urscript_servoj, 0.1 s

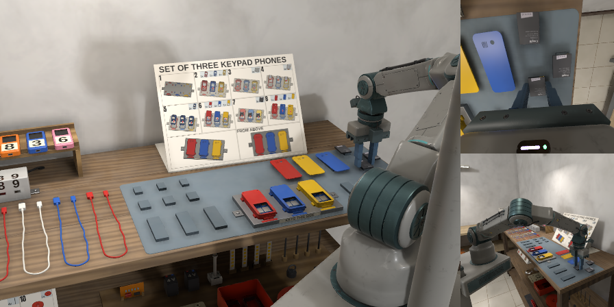R joints -86 -65 -120 85 -60 66 6, 351 -512 22, -1 -1 -100, -47 -88 1, 33. Torso joints 530. Base. Camera -242 778 716, 58 -68 -44, -76 -65 2
servoj([-1.4934, -1.1270, -2.0986, 1.4910, -1.0469, 1.1448, 0.0989])
rq_move(178)
set_torso([0.530])
set_base([0.000, 0.000, 0.0000])

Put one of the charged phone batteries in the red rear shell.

servoj([-1.4897, -1.1161, -2.0900, 1.4906, -1.0383, 1.1554, 0.0945])
rq_move(182)
set_base([0.000, 0.000, 0.0003])
